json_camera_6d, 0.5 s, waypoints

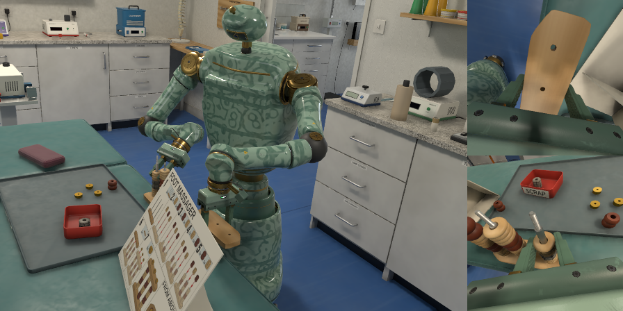R -271 69 1565, -56 73 -39, -78 -31 54, 32. L -50 205 1290, -8 93 37, -83 14 -54, 68. Base. Camera 1463, 8 -92 -37
{"right": {"position": [-0.271, 0.069, 1.565], "rotation": [-0.274, -0.612, -0.742, -0.780, -0.310, 0.544], "gripper": 0.032}, "left": {"position": [-0.050, 0.205, 1.290], "rotation": [0.553, 0.352, -0.755, -0.829, 0.143, -0.541], "gripper": 0.068}, "base": [0.000, 0.000, 0.000]}

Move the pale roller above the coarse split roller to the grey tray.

{"right": {"position": [-0.270, 0.058, 1.560], "rotation": [-0.275, -0.610, -0.743, -0.780, -0.310, 0.544], "gripper": 0.027}, "left": {"position": [-0.050, 0.205, 1.290], "rotation": [0.553, 0.352, -0.755, -0.829, 0.143, -0.541], "gripper": 0.063}, "base": [0.000, 0.000, 0.000]}
